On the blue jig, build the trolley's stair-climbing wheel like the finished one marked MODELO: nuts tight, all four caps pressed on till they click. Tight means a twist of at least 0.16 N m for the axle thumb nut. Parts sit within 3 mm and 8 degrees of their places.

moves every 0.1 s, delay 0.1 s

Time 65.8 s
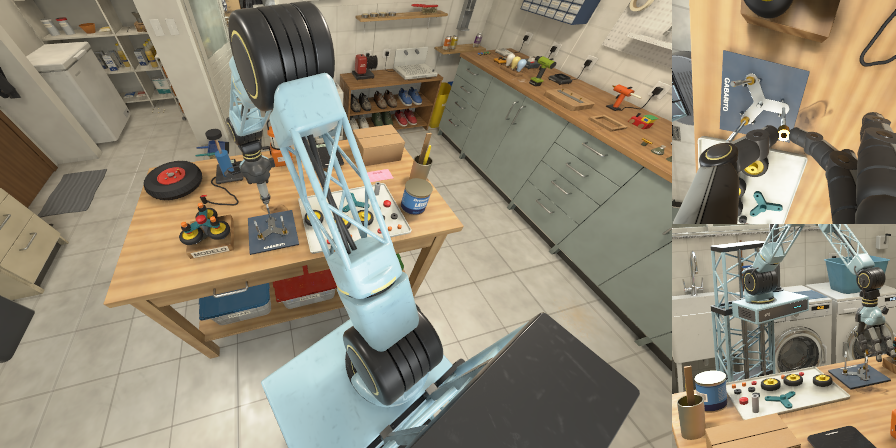C550 R434672429500600500459500591012t500481675i530608670m500516678r470594677e482533352

R500510500
R500512499
R500516500
R500523500
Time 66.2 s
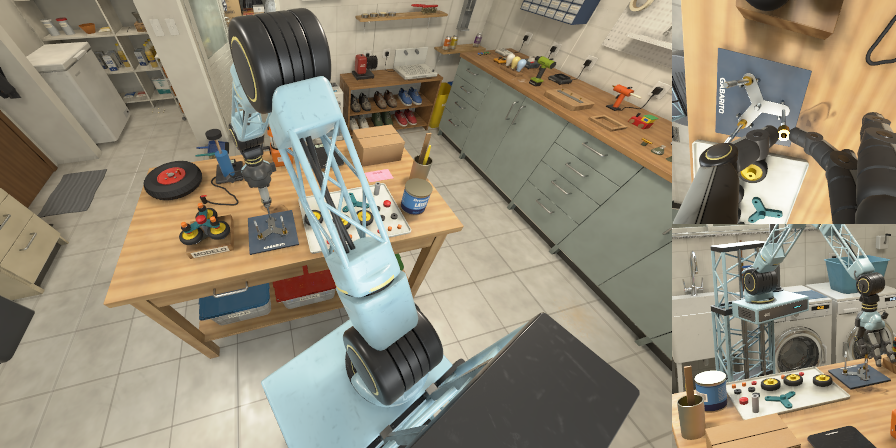C550 R434677429500600500459500591012t500481675i530608670m500516678r470594677e481535354

R500528500
R500531500
R500530500
R500524500
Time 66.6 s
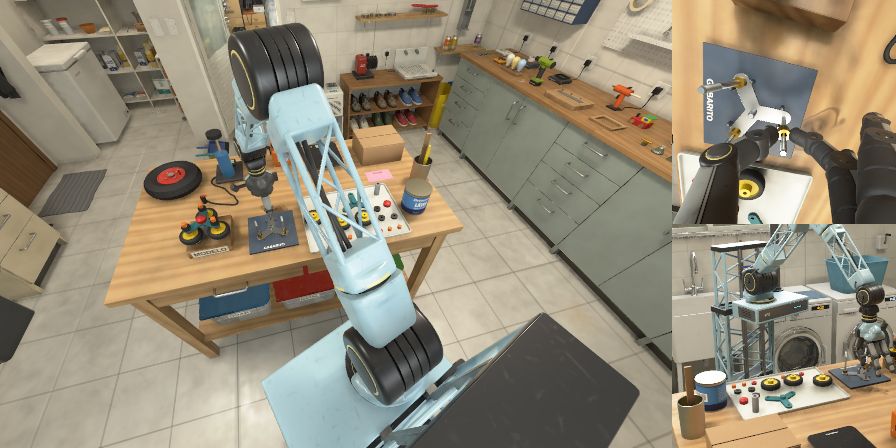C550 R434690429500600500459500591012t500481675i530608670m500516678r470594677e477541359

R500518500
R501513500
R501510500
R500505500
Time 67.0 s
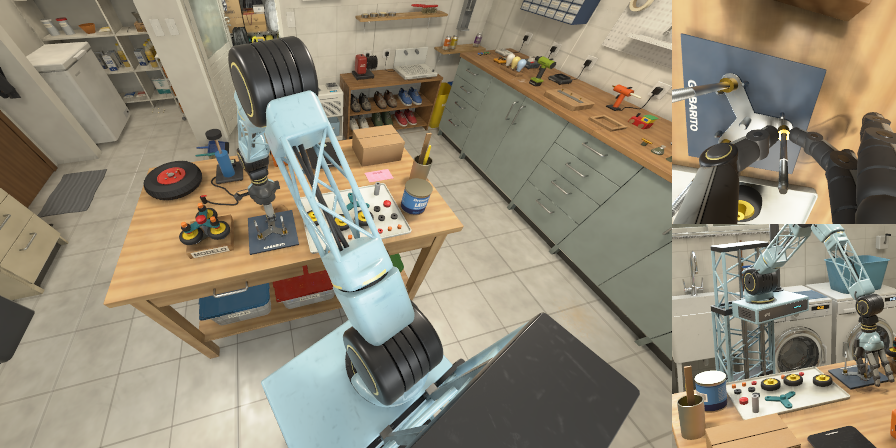C550 R434697429500600500459500591012t500481675i530608670m500516678r470594677e476544362

hold
hold
hold
Rt500504499m500494498
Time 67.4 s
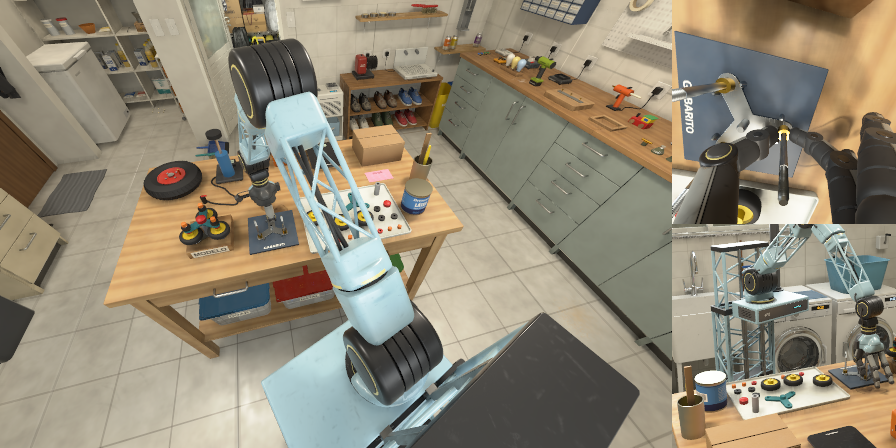C550 R434698429500600500459500591012t500481675i530608670m500516678r470594677e476544362

Rt500499500m500499500
Rm500501500
Rt500499500
Rt500499500m500501500
Rt500499500
